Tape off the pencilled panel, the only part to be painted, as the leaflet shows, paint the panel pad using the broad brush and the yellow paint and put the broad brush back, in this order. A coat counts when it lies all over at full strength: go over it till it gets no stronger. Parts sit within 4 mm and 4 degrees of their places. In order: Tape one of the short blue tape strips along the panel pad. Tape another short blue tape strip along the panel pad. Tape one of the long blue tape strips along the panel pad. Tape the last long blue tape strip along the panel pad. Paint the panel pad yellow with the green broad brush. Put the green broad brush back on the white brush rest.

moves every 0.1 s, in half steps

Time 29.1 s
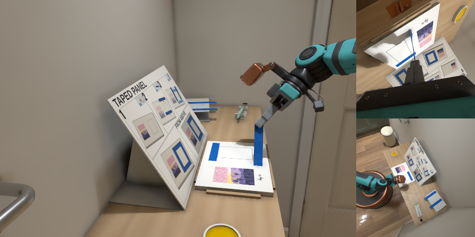C521 R553575423430568481480456413000

R511532541
R508522524
hold
hold
hold
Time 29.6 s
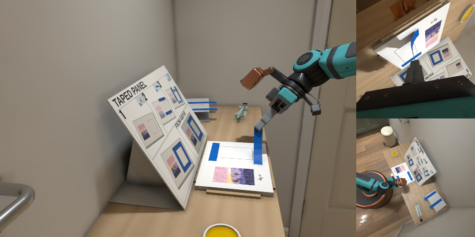C521 R554579427430569482480456413000

hold
R500498507500498500500
R500500514
R502502516
R502506511500498500500
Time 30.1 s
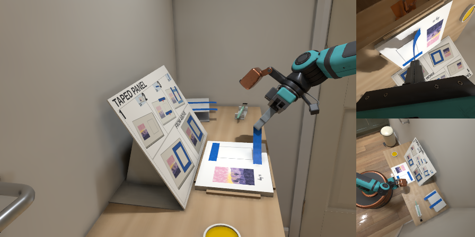C521 R554579429430569481480456413000

R503512509
R502520511
R504528515
R506534516
R507538519
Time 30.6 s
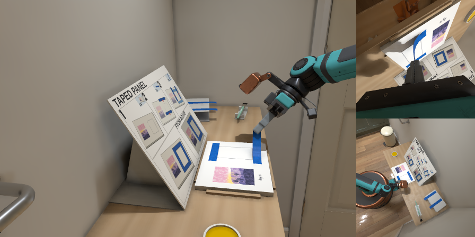C521 R554585432430569481481456412000

R505540521
R505540521
R507538519
R504526512
R504514505
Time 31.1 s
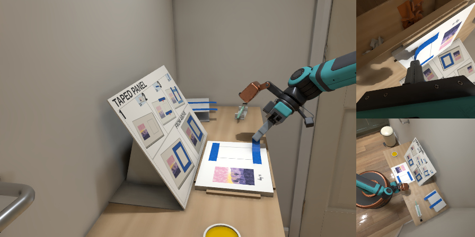C521 R555592436430569480481456412000

hold
hold
R501498498
hold
R501498498500500500516
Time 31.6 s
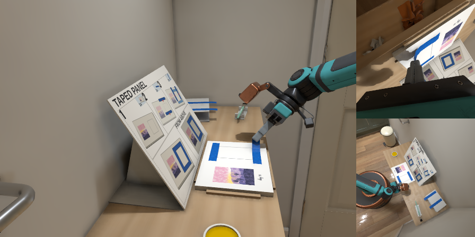C521 R555593436430569480481456412000

hold
hold
hold
R503498507
R505498518
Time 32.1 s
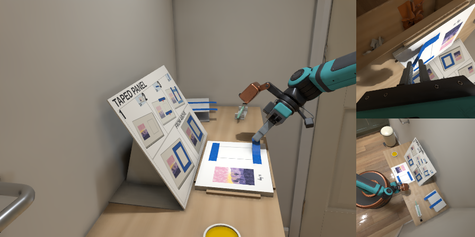C521 R555593437430569480481456412016

R508498532
R511498544
R510492538
R505482518
R497480479502500501484
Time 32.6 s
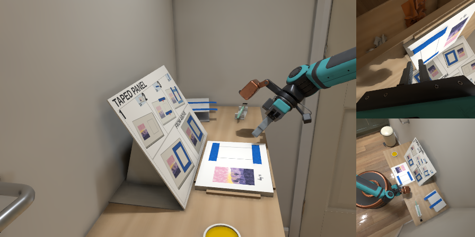C521 R557592444430569480481455412016

R488490436
R481508410
R479526399
R482532413
R486532435
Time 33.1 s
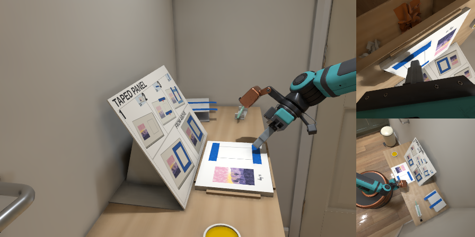C521 R553595426430569481481456412000

R489524449
R490512447
R488502439
R487502431
R487498441498500499500
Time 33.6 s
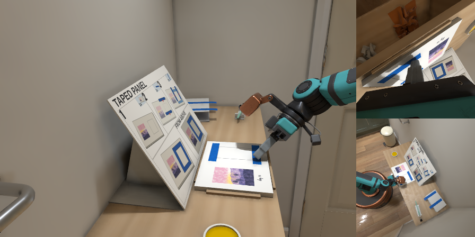C521 R550597415429568482481457412000

R491492460
R498488492
R506486526
R512494547
R513506552
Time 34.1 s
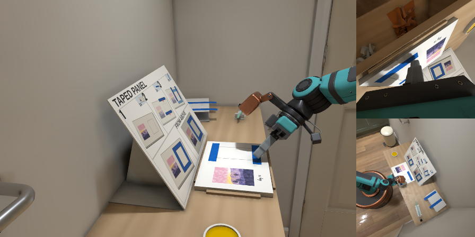C521 R550595417430569481481456412000

R515512553
R514510558
R517504564
R517502574
R517502574
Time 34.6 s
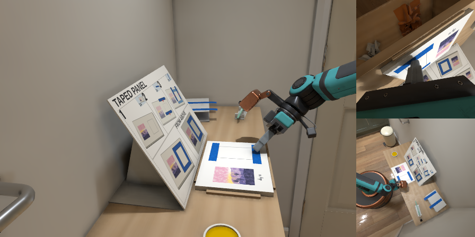C521 R554597429430568480481455413000

R516502566
R512502549
R507502529
hold
R501502506
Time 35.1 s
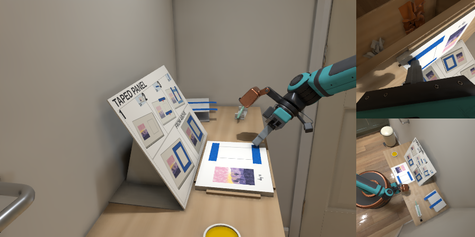C521 R555597437430568480481455413000

hold
hold
R501482503
R500460507501504498500
R494432523498512496500
R490418544494524494500
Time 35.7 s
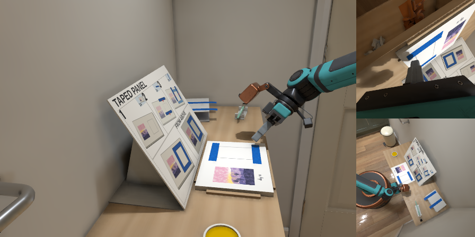C521 R555592439430569481479455413000

R478430579488540489500
R471450611485554487533
R465468631480566487500
R462474641481572489540
R463474644480576494527
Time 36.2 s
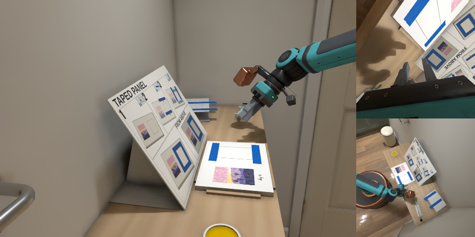C521 R549582461432574499446449433041

R464476647482576498500
R465476645483576503500
R463476644484576506500
R462474641485576512500
R463480637487572513500
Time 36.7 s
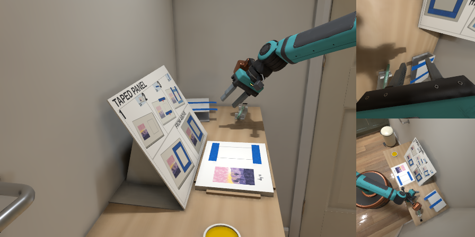C521 R542577491438575524422442478050

R469498614491560513500
R475518587493546510500
R483536554497530508500
R490542529
R496532509
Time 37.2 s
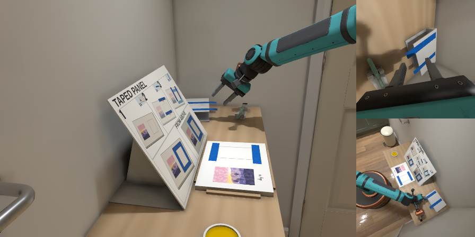C521 R537581509443572539424436507050

R499518502
hold
hold
hold
R484516499
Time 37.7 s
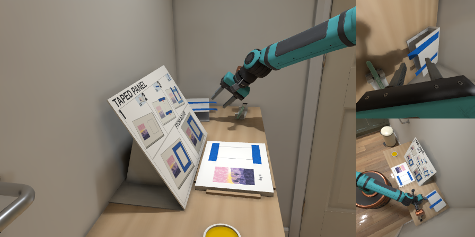C521 R536583509443572540424436507050

R468534500
R454548503
R453546502
R466528501
R478506500
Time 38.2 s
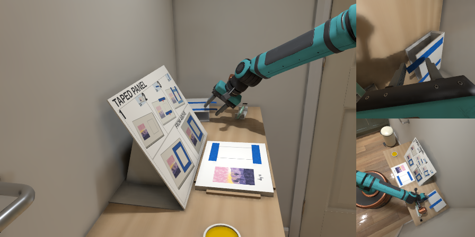C521 R528592510443572540424436507050

R491476499
R497458498
R507462497
R517480497500500500475
R526498498
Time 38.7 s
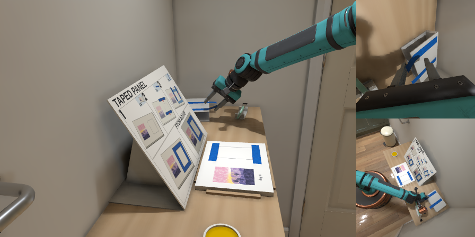C521 R529586510443572540424436507034

R527506496
R521506497
hold
hold
R501498498500500500475
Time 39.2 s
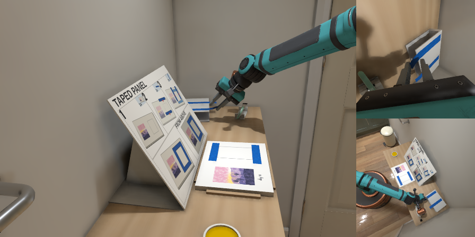C521 R532588510443572540424436507025

hold
hold
hold
hold
hold
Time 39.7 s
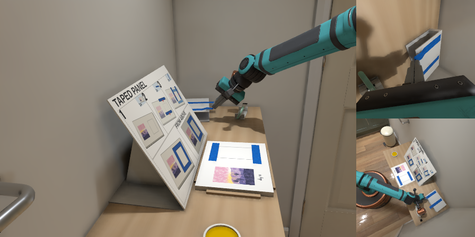C521 R532588510443572540424436507000

R499494497
R494482498
R486466500499500497500
R477452502499500494500
R470444501498500492500
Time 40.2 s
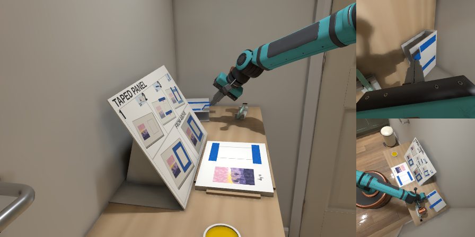C521 R529583510444573539422437507000

R463442501500500493500
R453442502500500493500
R445444504
R435446504501500496500
R432450505
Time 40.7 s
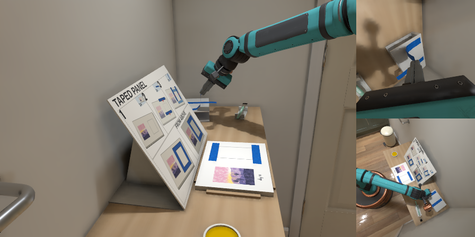C521 R520572511447576539420441507000

R430452503499502497500
R435452504501502496500
R440452503500500493500
R450454502500500490500
R459456504500500486500
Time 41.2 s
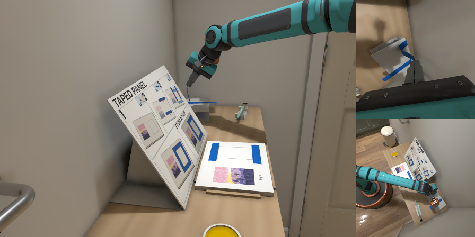C521 R506563512451578539417444508000

R469456503498500482500
R474458502499500480500
R480456501500500483500
R486458500499500487500
R491470499
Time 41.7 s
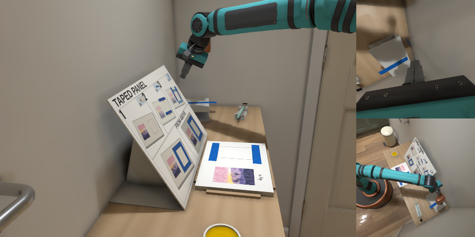C521 R500554513462584538411456508000

R498482499
hold
hold
hold
hold
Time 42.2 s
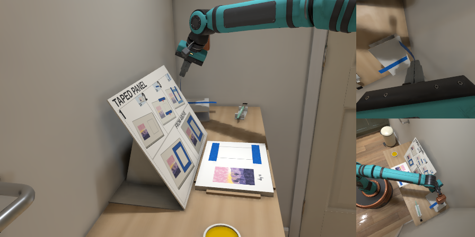C521 R500553513462585538410456508000

hold
hold
R503496499
hold
hold
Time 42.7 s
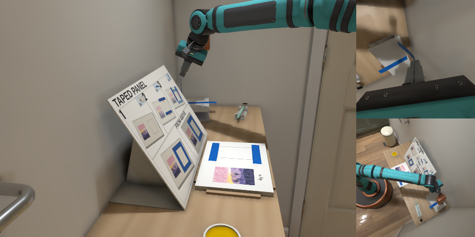C521 R500553513462585538410456508000

R506496494
R511494488
R522492474
R534486458500502500500
R549482434
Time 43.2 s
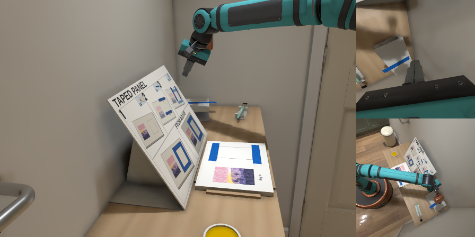C521 R504552508462584538411456509000

R562476416500504500500
R573474395500504500500
R578474381500506500500
R575478367500506500500
R569482358500506500500
